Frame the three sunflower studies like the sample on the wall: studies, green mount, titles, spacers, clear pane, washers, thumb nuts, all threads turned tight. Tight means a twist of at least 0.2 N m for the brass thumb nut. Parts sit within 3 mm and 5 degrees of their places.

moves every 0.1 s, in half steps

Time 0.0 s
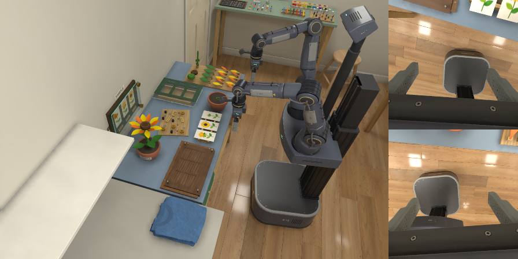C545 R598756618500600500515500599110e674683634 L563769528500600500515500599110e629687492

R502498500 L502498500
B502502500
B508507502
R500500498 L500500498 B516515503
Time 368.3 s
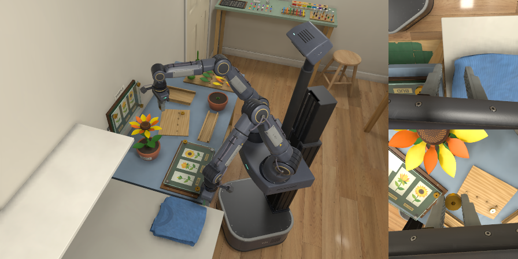C545 R465757540500600500444500583024e541699560 L526805429500600500458500409035e569693467

R512500421500410500500
R512498423500410502500
R512498421500408502500
R512500419500408500500
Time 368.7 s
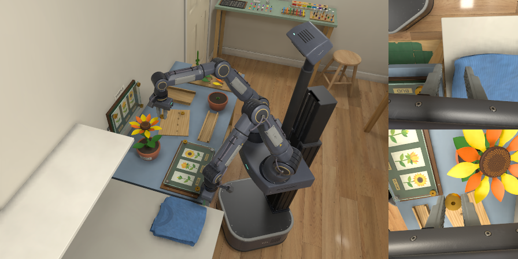C545 R466757525500600500408499539024e539700555 L526805429500600500458500409035e569693467

R512500421500410500500
R512500421500410500500
R512498423498410500500
R512498421500408500500
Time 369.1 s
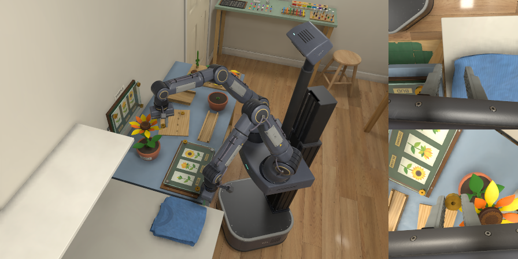C545 R468757506500600500406500466024e536704547 L526805429500600500458500409035e569693467

R512500423500410500500
R514500421500410500500
R512500421500408500500
R514500421500406500500
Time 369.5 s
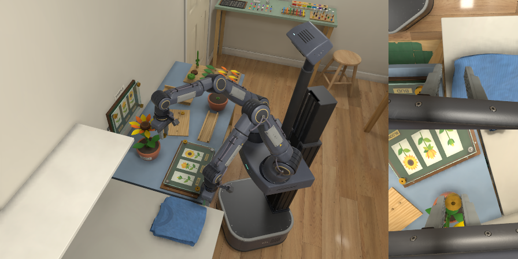C545 R471758490500600501446501416024e533710537 L526805429500600500458500409035e569693467

R521502428498408500500
R527510433498410502500
R518542438500420502500
R505578442500434500500
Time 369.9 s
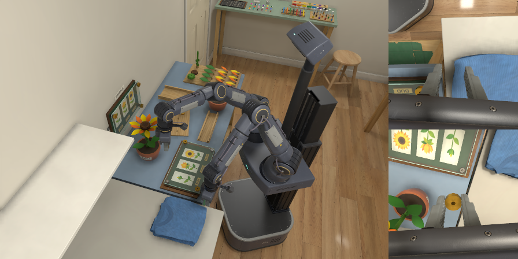C545 R474764475500600500505500400024e533715528 L526805429500600500458500409035e569693467

R496604455500452500500
R494612469498468500500
R498614482498480500500
R501612490500488500500
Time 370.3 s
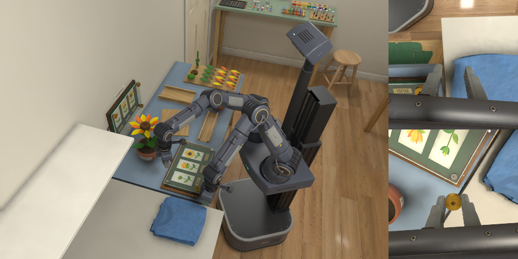C545 R473784469500600500525500403024e529724524 L526805429500600500458500409035e569693467

R503610494500494502500
R502608498500496502500
R502586500
R502560502
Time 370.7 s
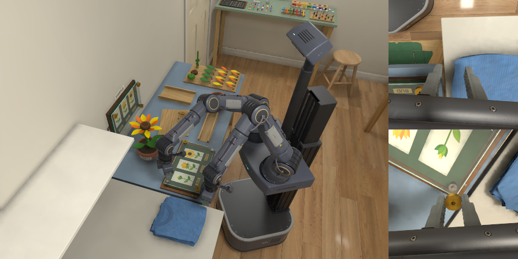C545 R473808468500600500529500404024e526731524 L526805429500600500458500409035e569693467

R502530500
hold
R502498502
hold
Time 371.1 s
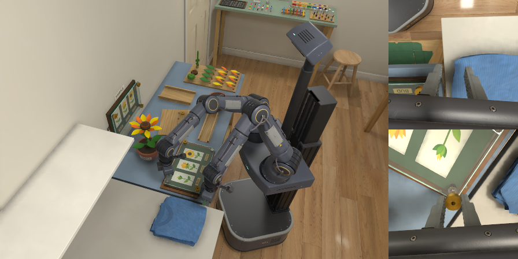C545 R473810468500600500529500404024e525732524 L526805429500600500458500409035e569693467

R502498502
R502508502
R504520500
R504526502
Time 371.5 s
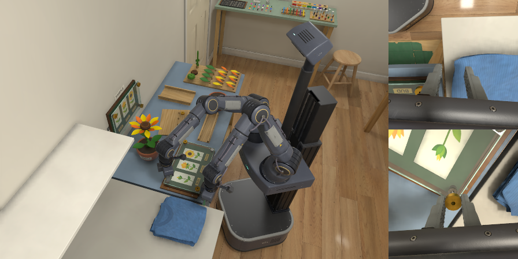C545 R473813468500600500529500404024e525733524 L526805429500600500458500409035e569693467

R502526502
R500522502
R502516500
R502510500
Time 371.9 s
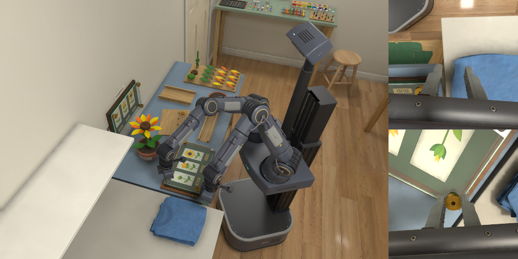C545 R473817468500600500529500404024e524735524 L526805429500600500458500409035e569693467

R502508502
hold
hold
R502500500500542500500
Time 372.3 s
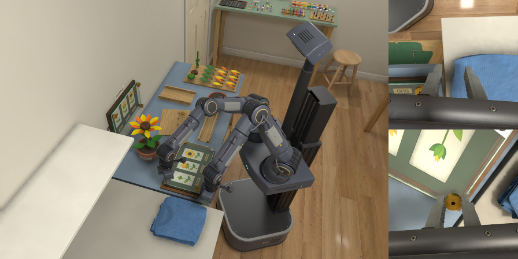C545 R473818468500600500529500404024e524736523 L526805429500600500458500409035e569693467

R502500500498586500500
R502500500498606500500
R502500502500608500500
R502500502500608500500
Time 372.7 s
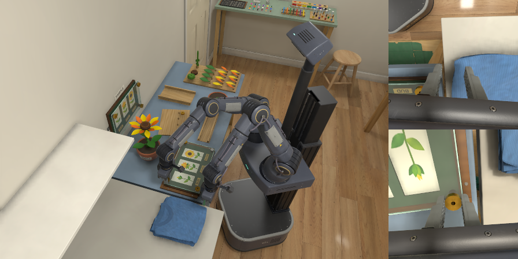C545 R473819468500600500453500412024e525735522 L526805429500600500458500409035e569693467

R502498502500608500500
R502498502500606500500
R502498502500610500500
R502498502500610500500
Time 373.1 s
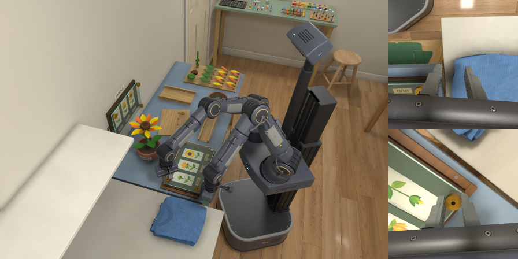C545 R473819468500600500408500461024e527733519 L526805429500600500458500409035e569693467

R502498502500608500500
R502498502500608500500
R502498502500610500500
R502498502500610500500
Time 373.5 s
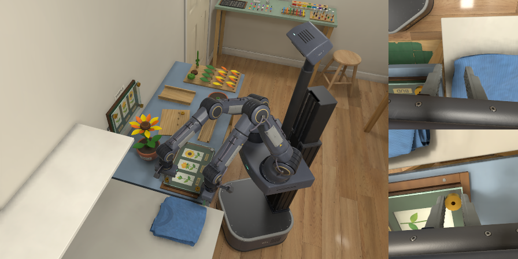C545 R473819468500600500411500546024e529733517 L526805429500600500458500409035e569693467

R502498502500610500500
R502498502500610500500
R502498502500608500500
R502498502500608500500
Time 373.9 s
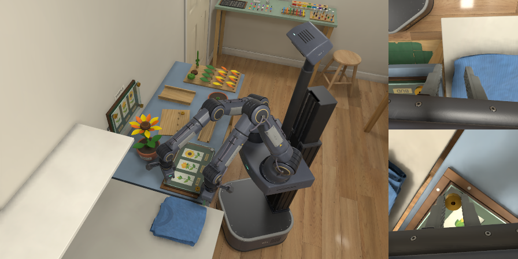C545 R473819468500600500470500595024e531732514 L526805429500600500458500409035e569693467

R502498502500608500500
R502498502500608500500
R502498502500608500500
R502498500500608500500
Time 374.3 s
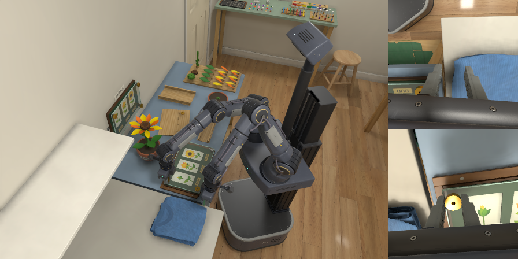C545 R473819468500600500546500589024e533732511 L526805429500600500458500409035e569693467

R502498500500610500500
R502498500500608500500
R502498502500608500500
R502498502500608500500
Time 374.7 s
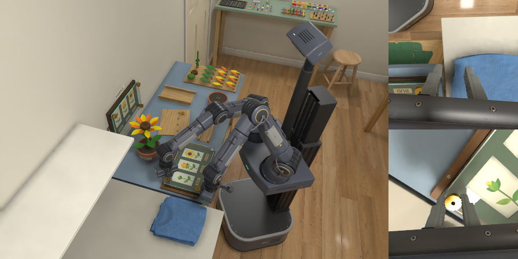C545 R473819468500600500592500540024e535732508 L526805429500600500458500409035e569693467

R502498502500608500500
R502498502500608500500
R502498500500602500500
R502498500500568500500
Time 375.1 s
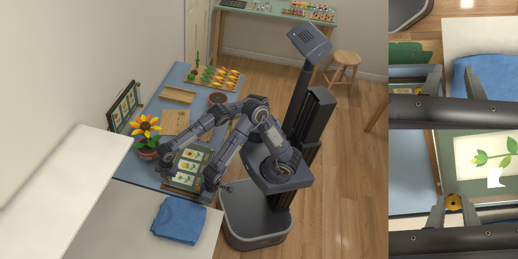C545 R473819468500600500592500460024e537733506 L526805429500600500458500409035e569693467

hold
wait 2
R502498502500500500511
hold
hold
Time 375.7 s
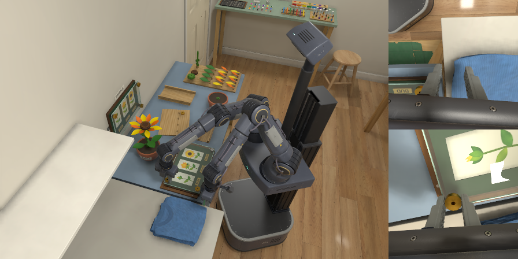C545 R473819468500600500589500455025e537733505 L526805429500600500458500409035e569693467

hold
hold
hold
R503488504500498500500
R507468509500496500500
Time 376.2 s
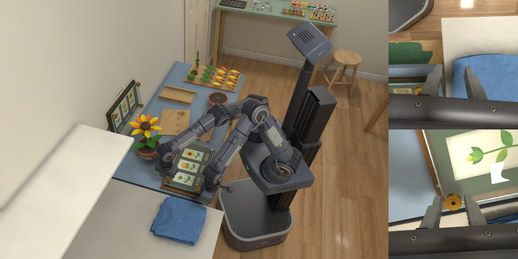C545 R473819468500600500589500455035e537732505 L526805429500600500458500409035e569693467

R518460531500484500500
R535472561500468500500
R547486589500454500500
R552494597500448500500
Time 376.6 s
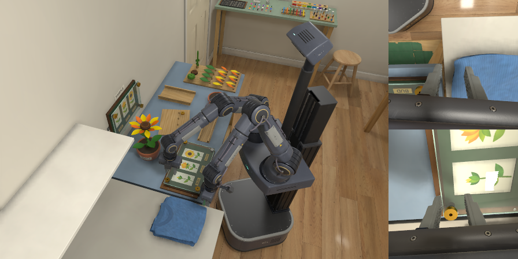C545 R478813477500600500595500470035e542718511 L526805429500600500458500409035e569693467

R554498599500448500500
R554502599500448500500
R554502601502448500500
R552500603502446500500
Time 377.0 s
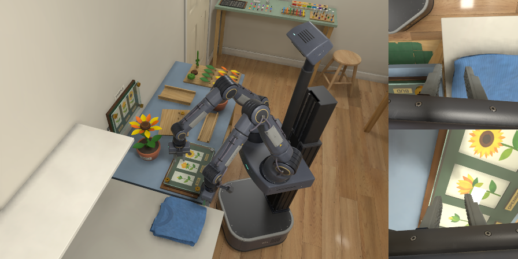C545 R490813500499600500599501512035e546703524 L526805429500600500458500409035e569693467

R545500604500446498500
R537500605500446498500
R527502608502446500500
R518500611502444500500
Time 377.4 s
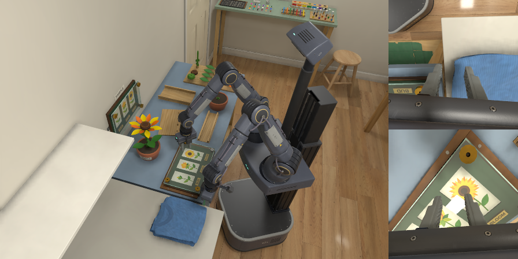C545 R498813522499600500587501550035e547696541 L526805429500600500458500409035e569693467

R509500610500446498500
R500500613500446498500
R494502612500446500500
R490500610500446500500
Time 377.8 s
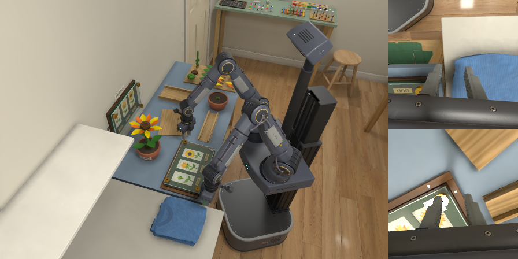C545 R498813545500600500561500579035e546694559 L526805429500600500458500409035e569693467

R490500610502446500500
R490500610502448500500
R491500608500448500500
R490500610500448500500
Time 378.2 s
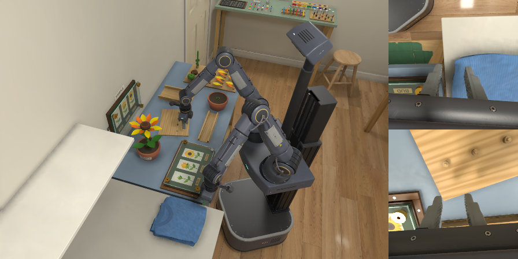C545 R496814568500600500527500596035e547696574 L526805429500600500458500409035e569693467

R490500610500446500500
R490500612500446500500
R491500608500448500500
R491502604502450502500
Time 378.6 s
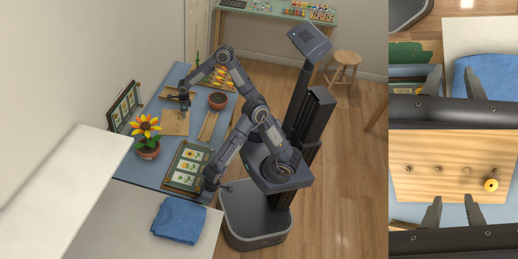C545 R493814591501600499489501599035e548699587 L526805429500600500458500409035e569693467

R493508590502456502500
R494512568500466500500
R497510542500478500500
R500504516
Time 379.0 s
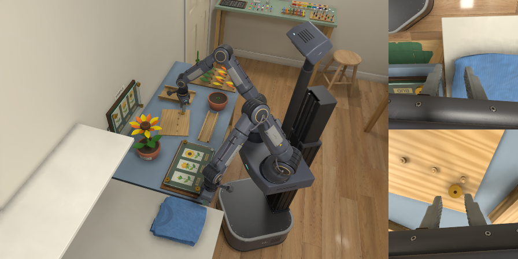C545 R492816607500600499465501594035e548704594 L526805430500600500458500409035e569693467

R502500502
R502498498502500500500
hold
hold
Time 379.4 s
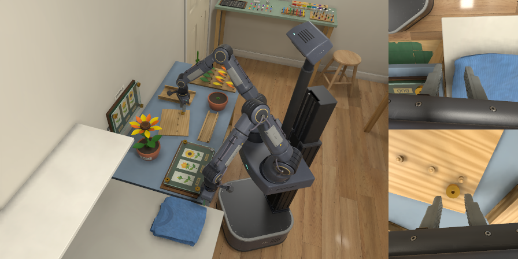C545 R492817607500600500464500593035e547704594 L526805429500600500458500409035e569693467

R502522498
R502544498
R502548498
R500534500
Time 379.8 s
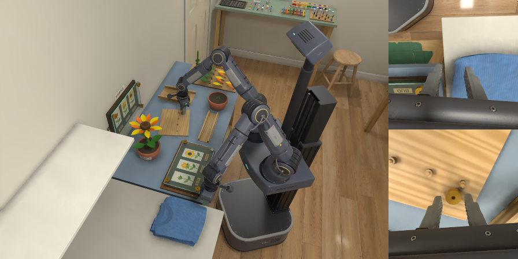C545 R492824607500600500464500593035e544708595 L526805429500600500458500409035e569693467

R502518500
hold
R502498498
R500496498500500500465
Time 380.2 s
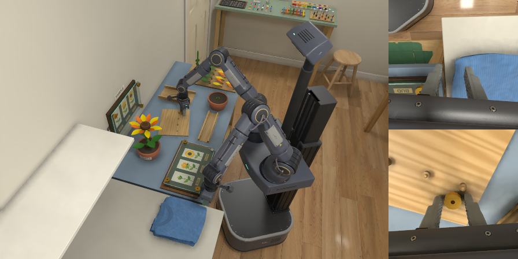C545 R492826607500600500464500593035e543709595 L526805429500600500458500409035e569693467

hold
R502498498
hold
hold
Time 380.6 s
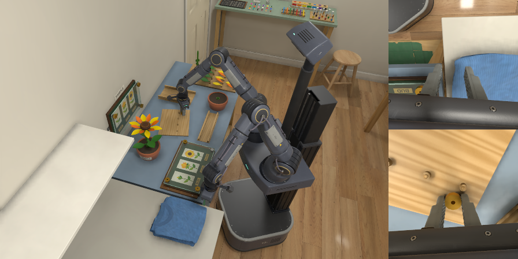C545 R492826607500600500464500593025e543709595 L526805429500600500458500409035e569693467

hold
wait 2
R502478498
R502456496500496500500
R508434485500484500500
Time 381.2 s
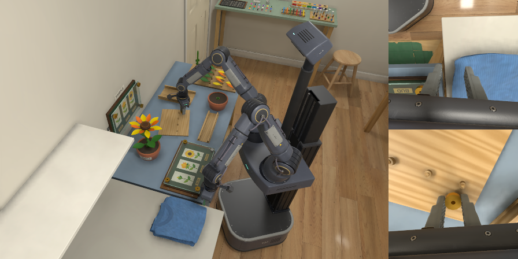C545 R492824607500600500464500593024e545707595 L526805430500600500458500409035e569693467

R518428470500466500500
R528448449500444500500
R537474432500426500500
R540490422500416500500
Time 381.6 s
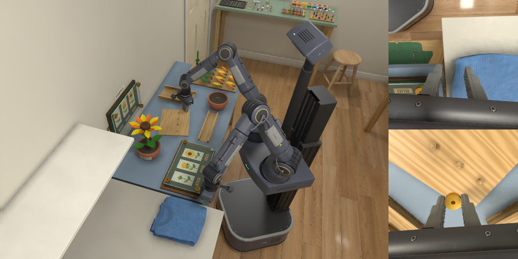C545 R497812597500600500432500573024e553699593 L526805429500600500458500409035e569693467

R542494425500414500500
R542496425500414500500
R542496425498416500500
R542498425498416500500
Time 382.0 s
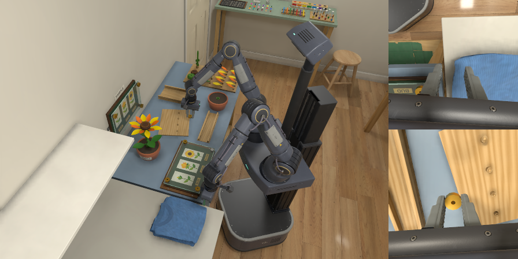C545 R505811581500600500402500519024e558695591 L526805429500600500458500409035e569693467

R541496429500416500500
R542496425500416500500
R539496426500418500500
R542496425500416500500
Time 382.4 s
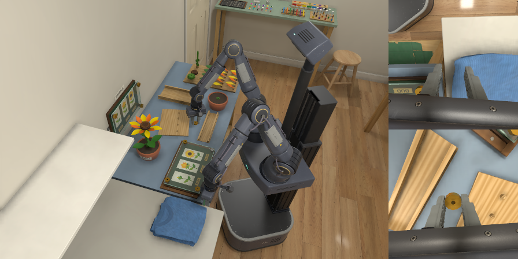C545 R513811566500600500408500460024e559693589 L526805429500600500458500409035e569693467

R542496425500414500500
R541496427500416500500
R542498425500414500500
R541498427500416500500
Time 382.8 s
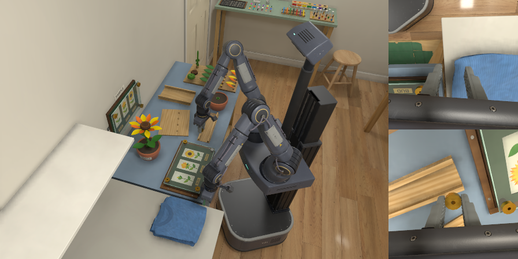C545 R521811551499600500449500414024e558693587 L526805429500600500458500409035e569693467

R541496427500416498500
R542496425500416498500
R539496426498418500500
R539498428498420500500
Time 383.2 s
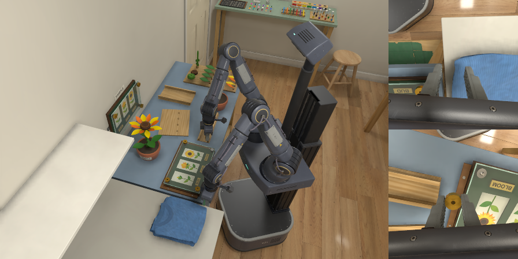C545 R529810535500600500508500400024e553694583 L526805429500600500458500409035e569693467

R538498434500426500500
R531498447500440500500
R521496462500458500500
R510498481498478500500
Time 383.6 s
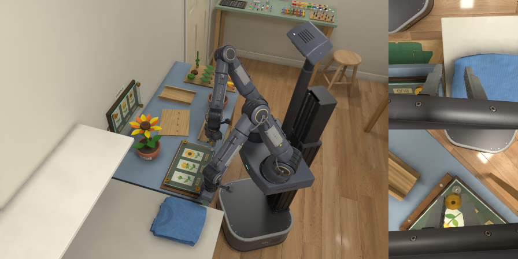C545 R535810524500600501550501413024e548696578 L526805429500600500458500409035e569693467

hold
R502500500
R502498500
R502500500
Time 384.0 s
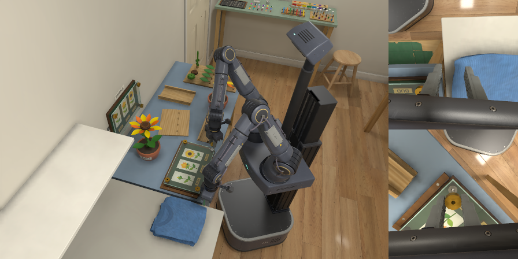C545 R536810523500600500553500415024e548696578 L526805429500600500458500409035e569693467

R502510500
R502522500
R502528500
R502526500
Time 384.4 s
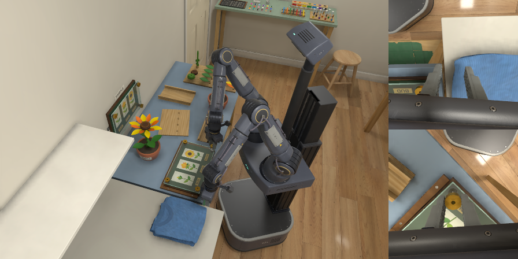C545 R536815523500600500553500415024e545698577 L526805429500600500458500409035e569693467

R502520500
R502514500
R502512500
R502510500
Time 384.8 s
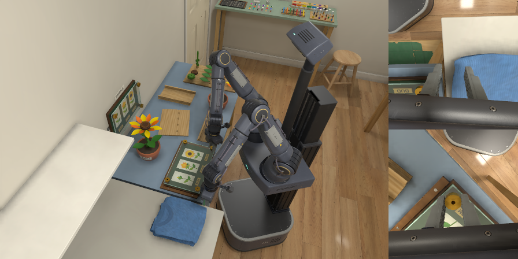C545 R536818523500600500553500415024e542700575 L526805429500600500458500409035e569693467

hold
hold
R502500500500544500500 L484500514
R502500500500590500500 L464502530
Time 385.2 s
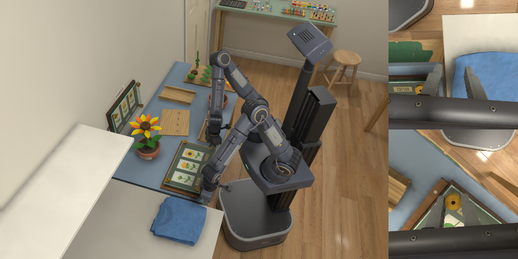C545 R536818523500600500534500406024e542700574 L524805431500600500458500409035e569694468

R502500500500614500500e509488479 L440504545
R502500500500616500500 L427506555
R502500500500616500500 L415506564500502502500
R502500500500616500500 L413506566
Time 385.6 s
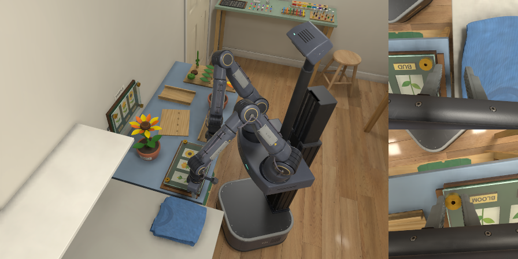C545 R536818523500600500454500411024e544697569 L508807443500600500458500409035e562700475

R502500500500616500500 L413504564500502500500
R500500500500614500500 L415506564500502500500
R500500498500614500500 L415506564
R500500498500614500500 L415506564500502502500
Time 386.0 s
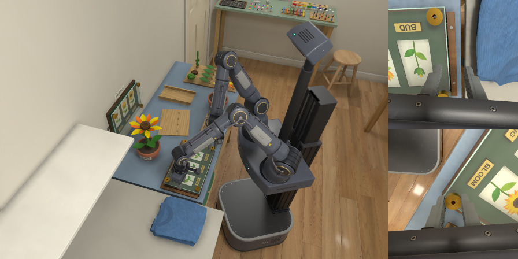C545 R536818523500600500403500474024e548693563 L490808456500600500457500410035e555710481

R500498498500614500500 L418504558
R500498498500616500500 L424504557
R500498498500616500500 L440504545502502500500
R500498498500614500500 L458502531
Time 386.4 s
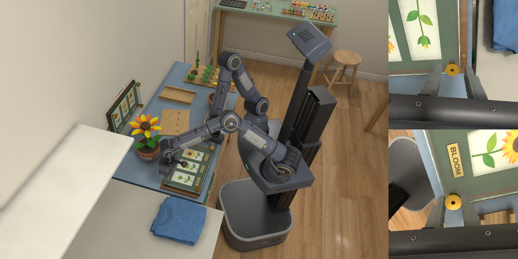C545 R536818523500600500415500553024e551691557 L475809467501600500456500410035e547722483

R500498498500612500500 L480500514
R500498498500616500500
R500498500500616502500 L502498500500500502500
R498498500500614502500
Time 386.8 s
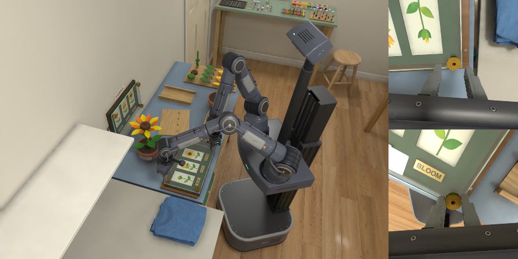C545 R536818523500600500482500598024e555689550 L473809469500600500455500410035e546724483

R498498500500614500500
R500498500500614500500 L502500498
R500498498500616502500
R500498498500614502500
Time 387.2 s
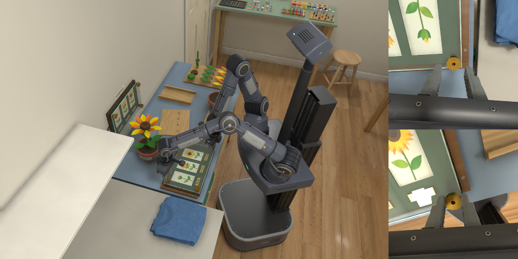C545 R536818523500600500561500579024e560687542 L473810468500600500455500411035e546724483

R500498500500614500500
R502498500500612500500
R502498500500614500500
R502498500500606500500
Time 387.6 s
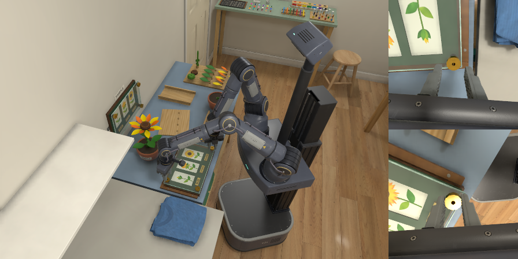C545 R536819523500600500600500509024e564687534 L473810468500600500455500411035e546724483

R502498500500568500500
R502498500500526500500
hold
hold
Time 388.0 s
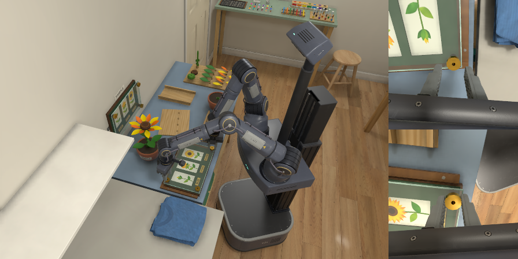C545 R536819523500600500599500489024e565688531 L473810468500600500455500411035e546724483

R502498498502498500511 L500522500
L500544500
L500548498
R502498500 L500532498
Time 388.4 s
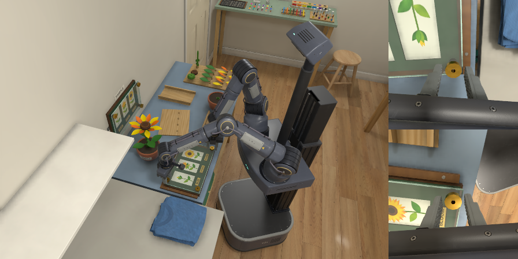C545 R536818523500600500599500489035e566688531 L473818468500600500455500410035e544728483

L502516500
R502498500500492500500 L502504500
R502498500500454500500
R502500500500414500500
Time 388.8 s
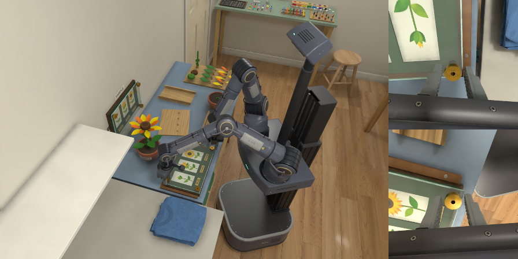C545 R536818523500600500599500512035e565688532 L473819468500600500455500410035e544729483

R502500500500392500500
R502498500500388500500
R502498500498386500500
R502498500498384500500e474504547
